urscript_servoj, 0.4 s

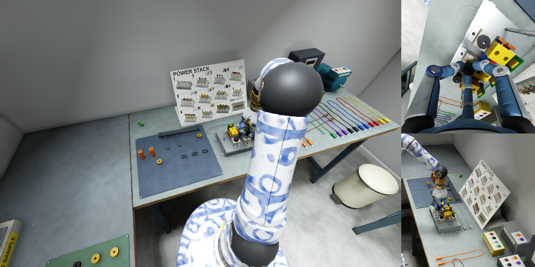R joints 18 24 -8 103 4 54 -34, 469 -185 109, 0 0 -100, 99 12 0, 18, tips 0 -16 146, 15 9 146, -15 9 146. Torso joints 523. Base. Camera 16 135 690, 64 -13 -76, -20 -98 0
servoj([0.3210, 0.4123, -0.1329, 1.7992, 0.0702, 0.9340, -0.6016])
rq_move(222)
set_thumb([0.000, -0.016, 0.146])
set_index([0.015, 0.009, 0.146])
set_middle([-0.015, 0.009, 0.146])
set_torso([0.523])
set_base([0.000, 0.000, 0.0000])

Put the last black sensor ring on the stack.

servoj([0.3239, 0.4281, -0.1315, 1.8133, 0.0734, 0.9050, -0.6055])
rq_move(248)
set_thumb([0.000, -0.011, 0.144])
set_index([0.006, 0.005, 0.142])
set_middle([-0.007, 0.005, 0.143])
set_base([0.000, 0.000, 0.0001])
